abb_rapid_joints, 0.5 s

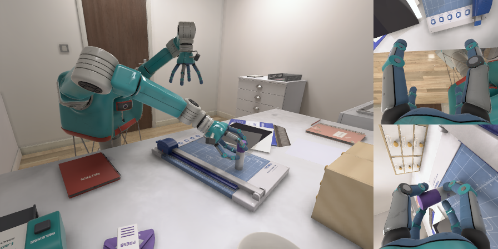R joints 111 61 -116 94 -142 38 143, 703 -291 89, 84 -2 -54, -36 72 -59, 41, tips 0 -27 123, 28 0 123, 0 28 123, -28 0 123. L joints 131 32 -82 72 -56 98 -20, 447 1 267, 0 0 -100, 0 -100 0, 126, tips 0 73 123, 73 0 123, 0 -73 123, -73 0 123. Torso joints 253. Camera 656 -879 376, -21 92 -34, 97 23 1
T_ROB_R: MoveAbsJ [110.7,61.5,-115.9,94.0,-142.2,38.3,143.0], vmax, fine, tool0;
T_ROB_R: g_MoveTo 41.5;
T_ROB_R: Set_thumb [0.0,-27.3,123.1];
T_ROB_R: Set_index [27.6,0.0,123.4];
T_ROB_R: Set_middle [0.0,27.5,123.4];
T_ROB_R: Set_ring [-27.5,0.0,123.4];
T_ROB_L: MoveAbsJ [130.9,31.5,-81.9,71.9,-55.8,98.0,-19.9], vmax, fine, tool0;
T_ROB_L: g_MoveTo 126.1;
T_ROB_L: Set_thumb [0.0,72.7,123.1];
T_ROB_L: Set_index [72.8,0.0,123.1];
T_ROB_L: Set_middle [0.0,-72.8,123.1];
T_ROB_L: Set_ring [-72.8,0.0,123.1];
Set_torso [252.9];

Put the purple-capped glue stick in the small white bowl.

T_ROB_R: g_MoveTo 18.0;
T_ROB_R: Set_thumb [0.0,-21.6,122.3];
T_ROB_R: Set_index [18.9,0.0,121.8];
T_ROB_R: Set_middle [0.0,19.6,121.8];
T_ROB_R: Set_ring [-19.7,0.0,121.8];
